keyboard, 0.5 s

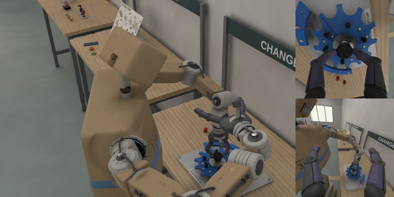R 177 727 1042, -29 7 95, 96 -2 29, 126, tips 0 -74 146, 0 74 147. L 237 1255 1395, 0 100 0, -100 0 -10, 37, tips 0 26 146, 0 -27 146. Base. Camera 1365, -4 55 84, 100 7 0

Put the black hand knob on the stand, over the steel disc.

L> f1 e13 x15
